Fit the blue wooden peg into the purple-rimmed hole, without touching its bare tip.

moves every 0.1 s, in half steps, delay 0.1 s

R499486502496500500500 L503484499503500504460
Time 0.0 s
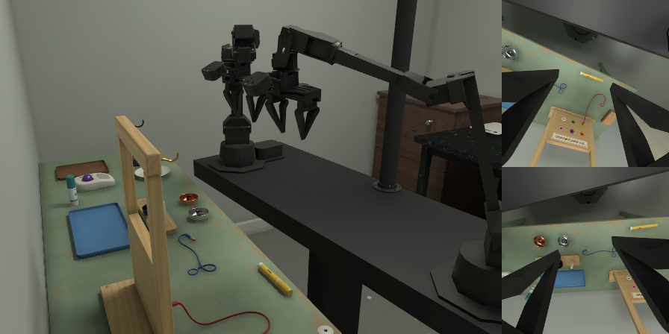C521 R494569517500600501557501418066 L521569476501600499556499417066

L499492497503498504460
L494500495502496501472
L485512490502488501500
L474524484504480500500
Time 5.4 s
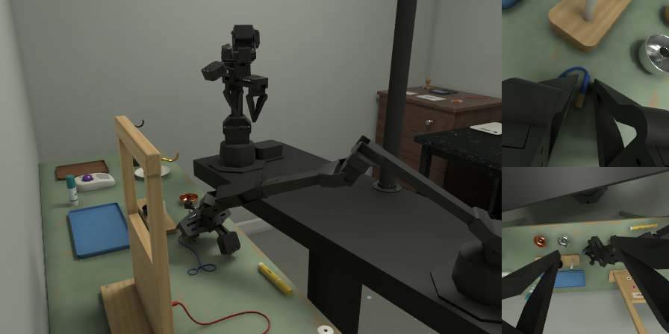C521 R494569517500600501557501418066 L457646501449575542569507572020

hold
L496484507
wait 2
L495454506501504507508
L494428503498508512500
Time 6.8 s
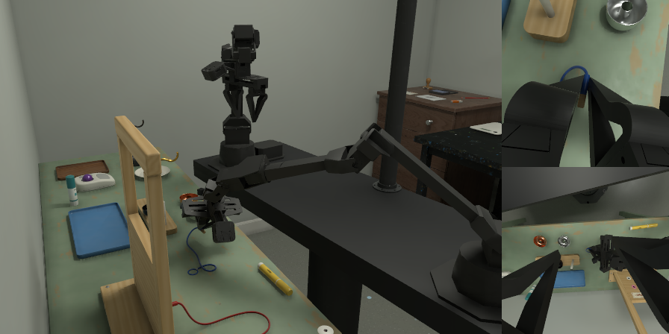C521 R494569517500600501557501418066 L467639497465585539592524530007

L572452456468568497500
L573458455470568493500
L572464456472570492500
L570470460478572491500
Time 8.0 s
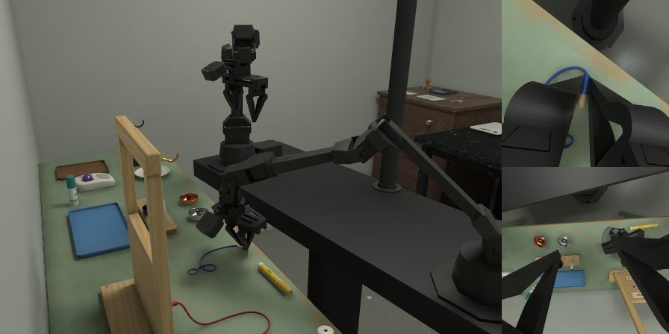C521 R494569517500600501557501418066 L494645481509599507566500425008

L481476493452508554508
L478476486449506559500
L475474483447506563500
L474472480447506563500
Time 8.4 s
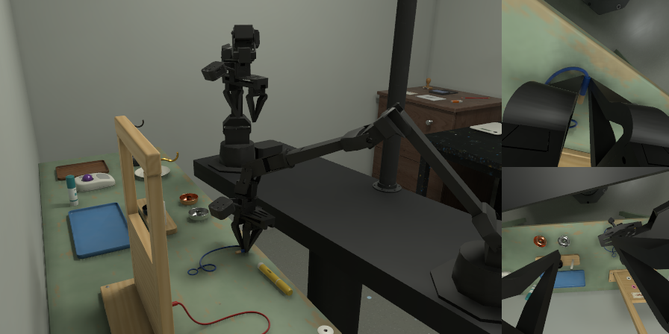C521 R494569517500600501557501418066 L493645481486598485564497423008

L474484475446506560500
L477494475446506556500
L479496480453506552500
L484498492459508544500
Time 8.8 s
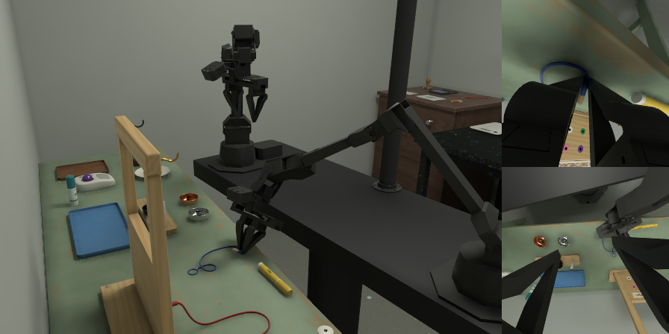C521 R494569517500600501557501418066 L490643478453577456564496424007

L488498492469506534500
L489498490479504523500
L492500489488502514500
hold
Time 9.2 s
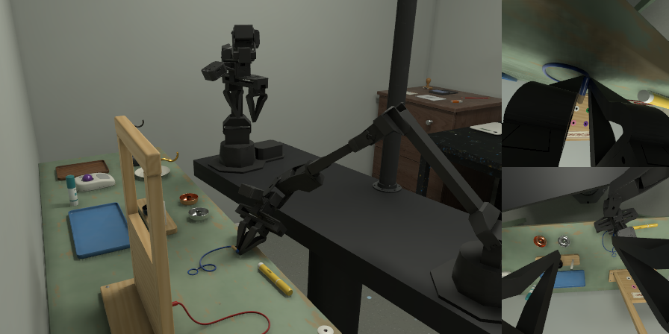C521 R494569517500600501557501418066 L489643479438558448562496422007

hold
hold
L493494492499498502500
L489488494499498506500
L487490495498500508500
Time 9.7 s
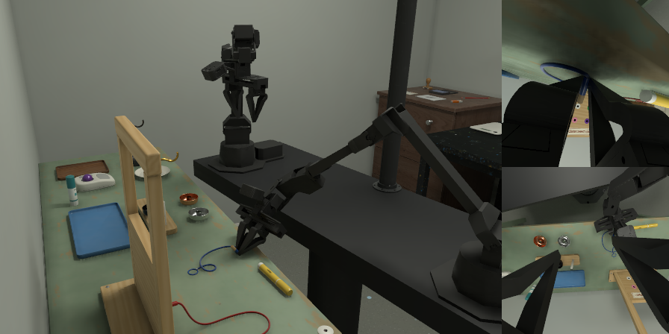C521 R494569517500600501557501418066 L489643479436556447561496421007

L486494497497500510500
L485496494496500512500
L485500494493498514500
L486502493491498513500
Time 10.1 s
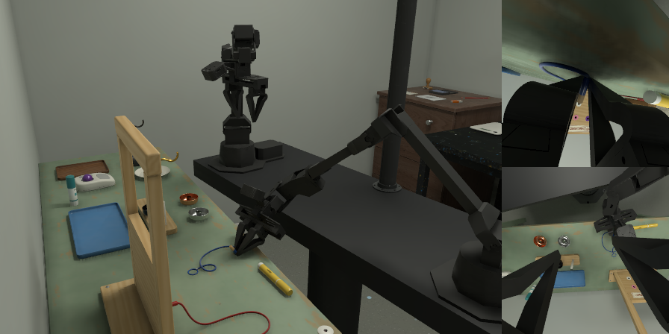C521 R494569517500600501557501418066 L487643479434552447561497421008

L487504491490498515500
L486504488492498512500
L487506486494498511500
hold
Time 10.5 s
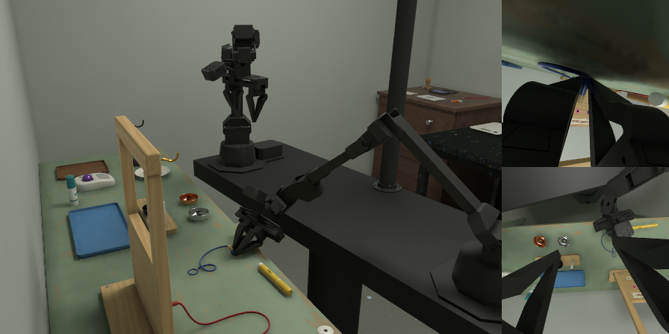C521 R494569517500600501557501418066 L486643479430544444561497421008

hold
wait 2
L495482493504498500500
L496458495505498498500
L494438486510496489500
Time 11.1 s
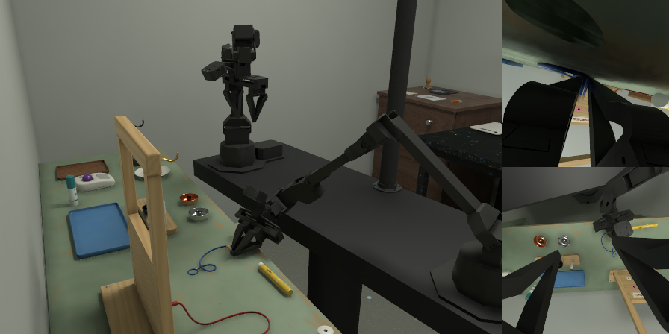C521 R494569517500600501557501418066 L485643478429541444561497421008

L491420470515492481500
L487404451523490469500
L488400433528488458500
L485400416538492452500
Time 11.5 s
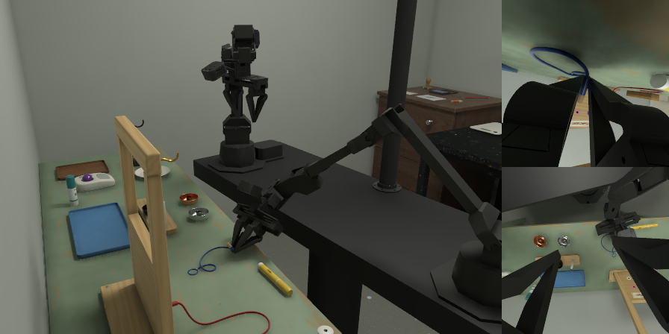C521 R494569517500600501557501418066 L486638475436552443561490422008

L479398406550496452500
L467400398560504459500
L457402392567508467500
L447408389568516481500
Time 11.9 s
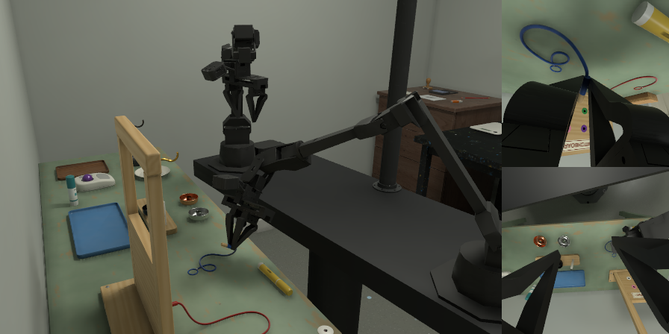C521 R494569517500600501557501418066 L485629460460580456557484420008

L440414390569520493500
L433428398564522506500
L432442406558520514500
L429452420547516522500
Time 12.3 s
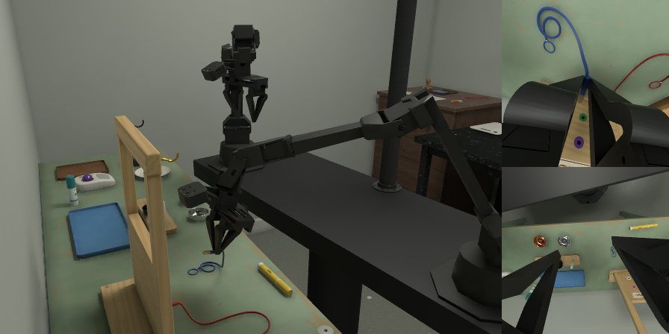C521 R494569517500600501557501418066 L478622441470595491546506411008

L431466433535512523500
L440474451523506521500
L451476468513502518500
L464478483
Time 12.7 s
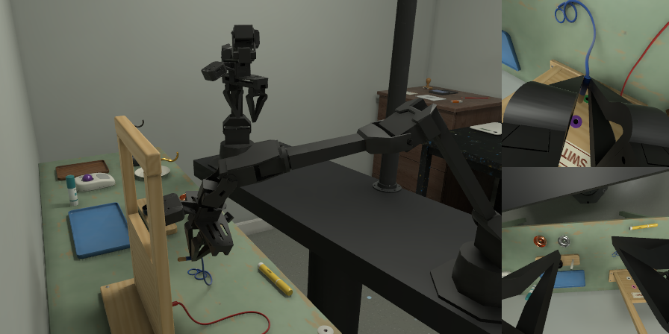C521 R494569517500600501557501418066 L468619428462591514537529412008

L472478492503500511500
hold
hold
L488478496
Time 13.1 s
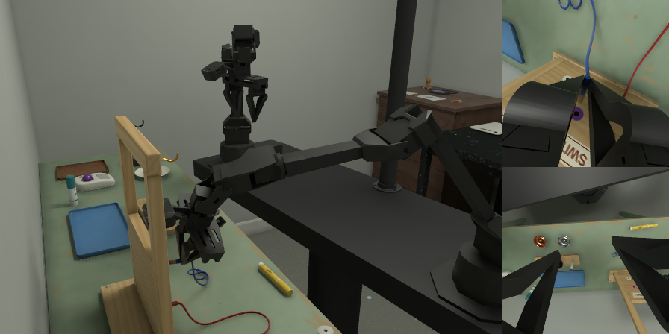C521 R494569517500600501557501418066 L465618426459590516536532413008

hold
hold
hold
L488476494499500506500
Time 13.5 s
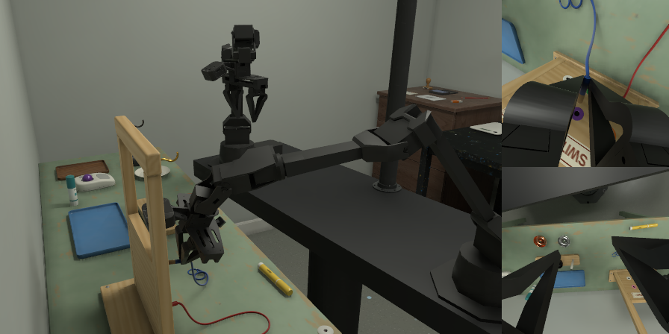C521 R494569517500600501557501418066 L465618426459590516536533413008

L485476490
L481474485497502505500
L476474481497502505500
L476476481
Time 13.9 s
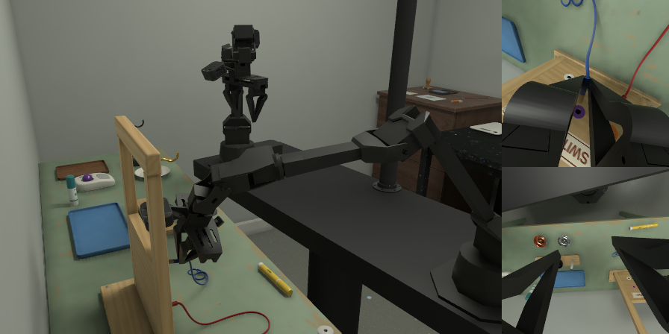C521 R494569517500600501557501418066 L464618426458589516536533412008

L475478483
L478480486
L483480489
L487478491
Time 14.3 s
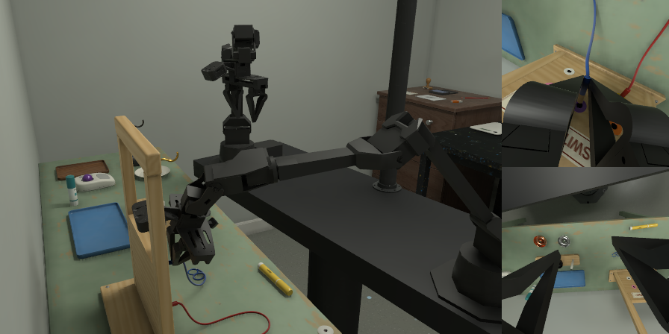C521 R494569517500600501557501418066 L461618423458589516535532412008

hold
hold
hold
hold
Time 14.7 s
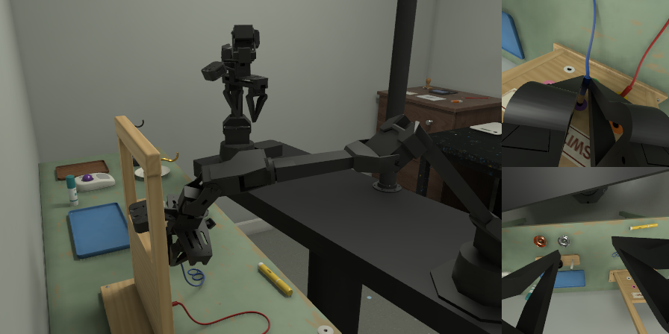C521 R494569517500600501557501418066 L460618423458589516535532412008

L491480495
L488478492
L487478491
L488478489
L489478490
hold
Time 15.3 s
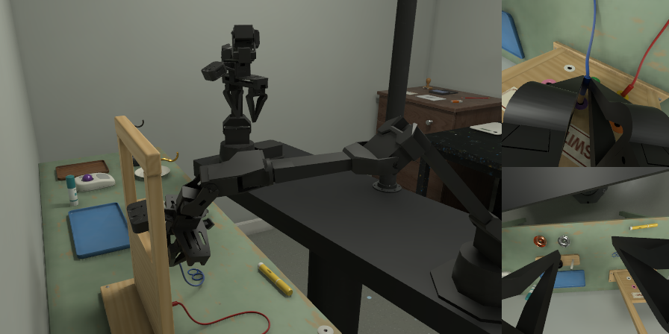C521 R494569517500600501557501418066 L459618422458589516535532412008

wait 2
L491480495499498506500
L489480494
L488480492
L488480489
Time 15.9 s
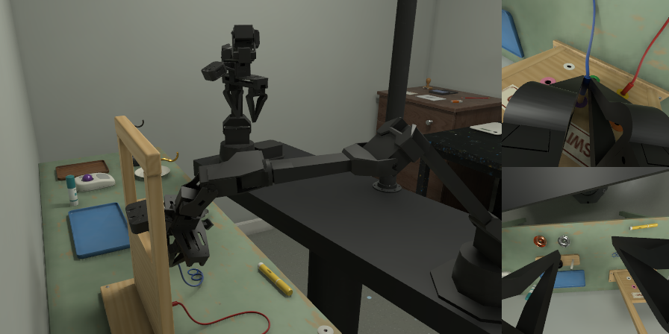C521 R494569517500600501557501418066 L459617422458589516535532412008

L485478485499498506500
L487476482
L487474482499496506500
hold
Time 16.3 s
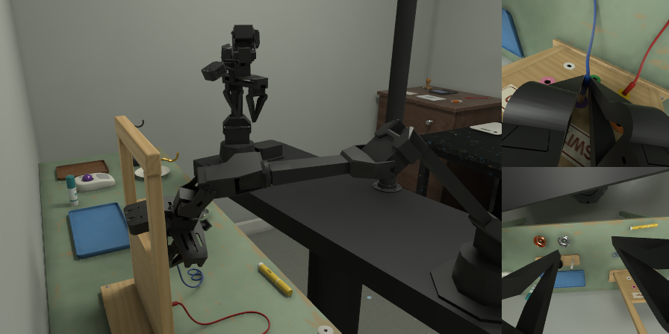C521 R494569517500600501557501418066 L458618422458589516535532412008

hold
hold
hold
L492452480499498511500
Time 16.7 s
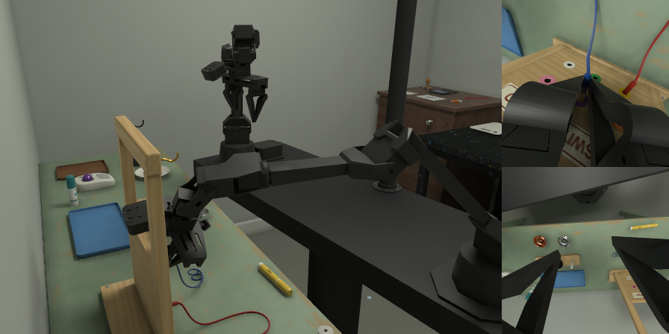C521 R494569517500600501557501418066 L458618422458589516535532412008

L493434478498498512500
L493424478
L493418478499496515500
L491416478
L491414478498496517500
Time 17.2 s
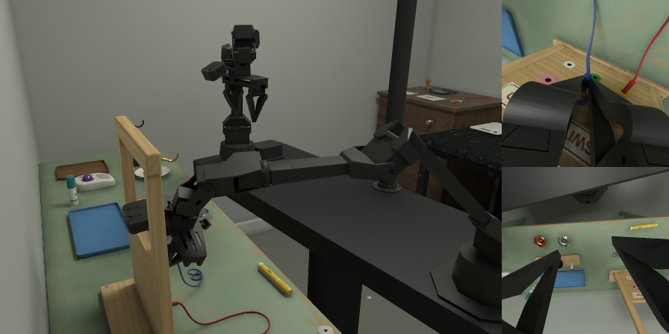C521 R494569517500600501557501418066 L458617421458590516535532412008

hold
hold
L490424481
hold
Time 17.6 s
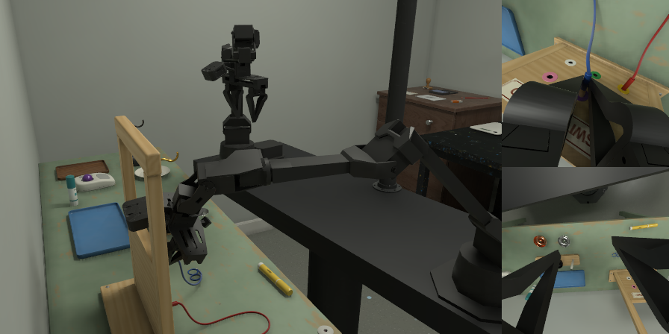C521 R494569517500600501557501418066 L458616421458589516535532412008

hold
L490426481498498517490
hold
hold
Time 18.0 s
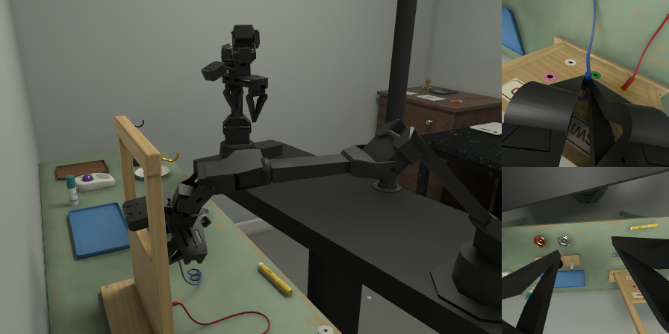C521 R494569517500600501557501418066 L458616421458589516535532412007

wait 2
L487450486498498512500
L484470487498498508500
L481474485498496508500
L480476483
L481474484499496511500
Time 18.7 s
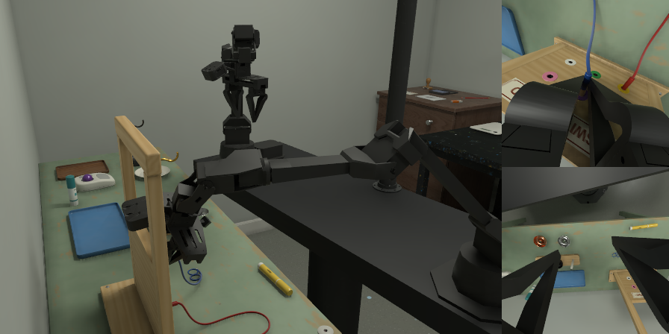C521 R494569517500600501557501418066 L458616421458589515536532412007

L488474485
hold
hold
L487470473498496508500
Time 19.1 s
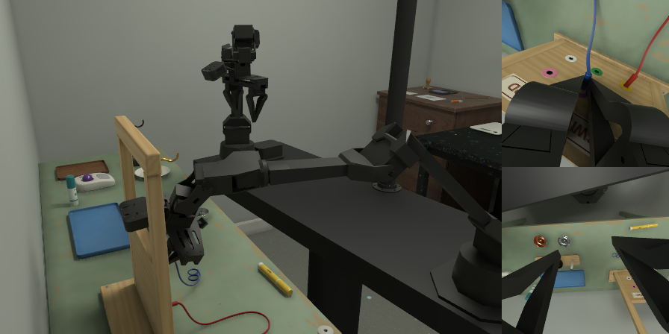C521 R494569517500600501557501418066 L456616420457589515536532412007

L484466462497494510500
L478466455
L478464450498492512500
L479464449
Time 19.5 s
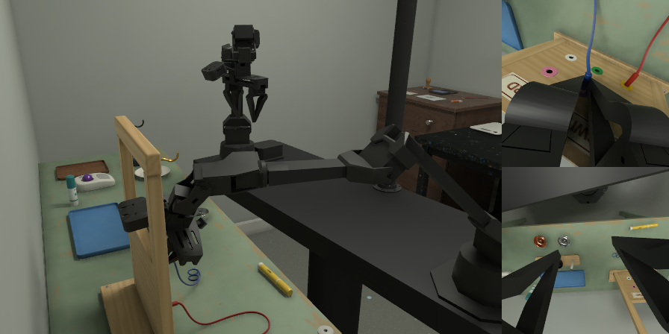C521 R494569517500600501557501418066 L456616420457589515536532412007

L481464450498492512500
L479464449
hold
L482464448
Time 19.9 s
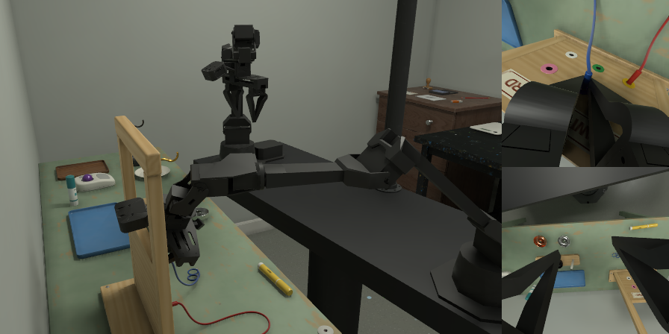C521 R494569517500600501557501418066 L454616419456589515536532412007

hold
L486464450
L486464450495492513500
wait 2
L491454473496498512500
L497444494499500511500
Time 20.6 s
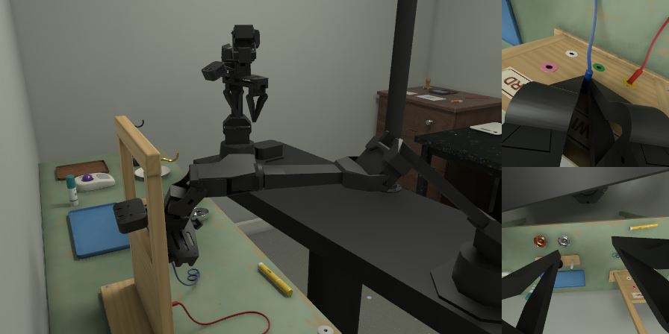C521 R494569517500600501557501418066 L454616419457589515537532413007

L499442497499502511500
hold
hold
L496442498499500511515
hold
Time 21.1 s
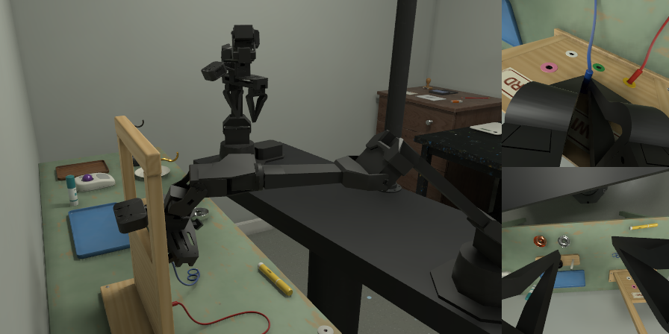C521 R494569517500600501557501418066 L454616419457589515536532413007

hold
L497444496
hold
L498440495
L499434493
L505426491
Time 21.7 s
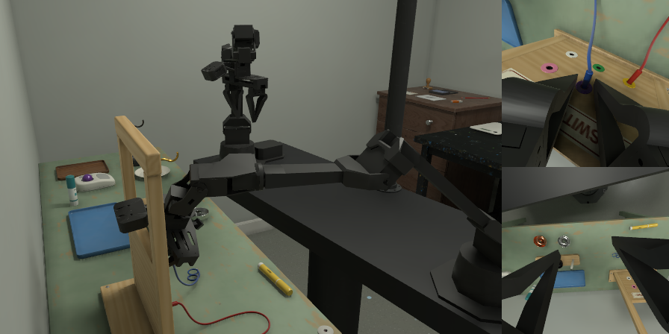C521 R494569517500600501557501418066 L454616419457589515536532413022

L511420492
L524416497
L537416506
L553420516
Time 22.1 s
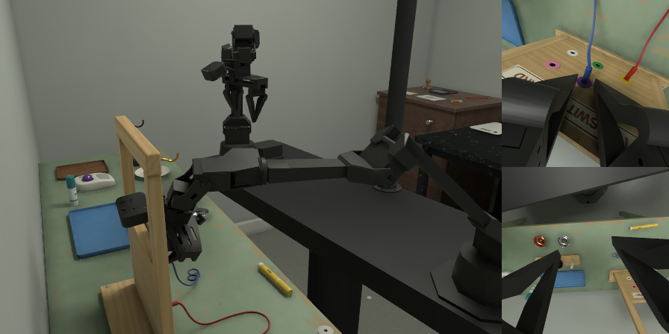C521 R494569517500600501557501418066 L456612419457589515536532413022

L563424526502500510500
L574430536
L581436544
L579440543498502508500
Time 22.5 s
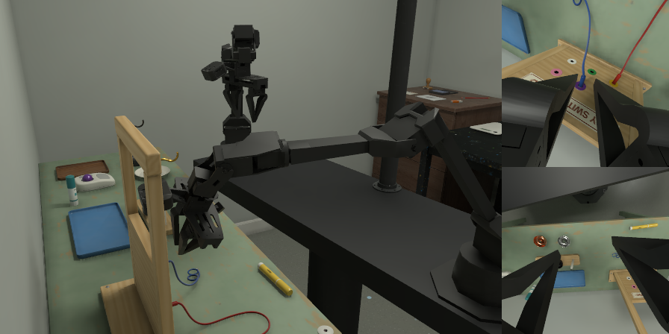C521 R494569517500600501557501418066 L466607421457589515537533413022

L573444538
L557450529
L542454519
L524458510
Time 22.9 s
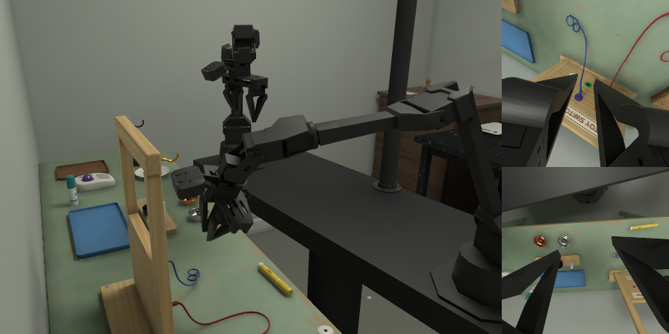C521 R494569517500600501557501418066 L477604427457589515536532413022

hold
hold
L500464504
hold
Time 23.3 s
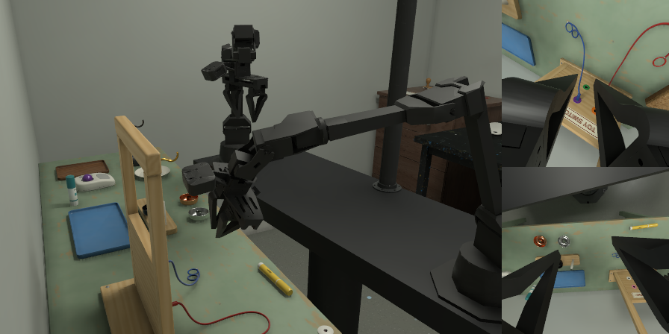C521 R494569517500600501557501418066 L481604428457589515536532413022

hold
hold
hold
hold
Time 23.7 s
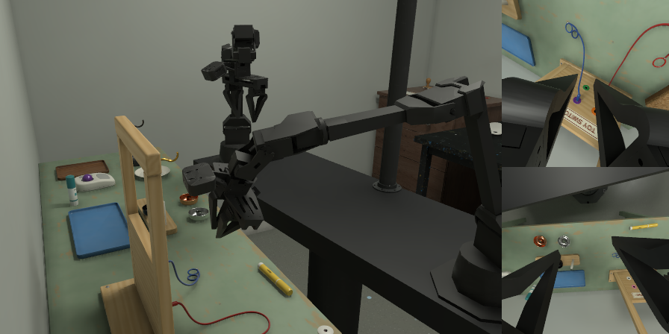C521 R494569517500600501557501418066 L481604428457589515536532413022

hold
hold
hold
hold
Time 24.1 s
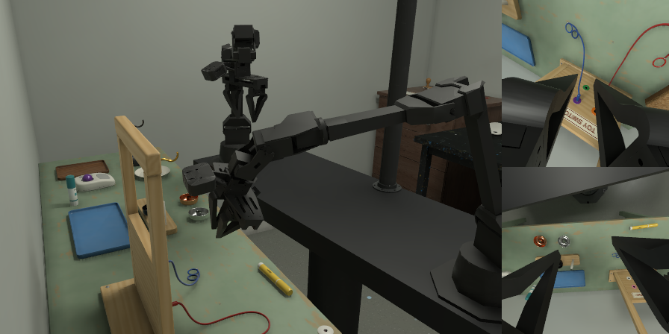C521 R494569517500600501557501418066 L481604428457589515536532413022

done
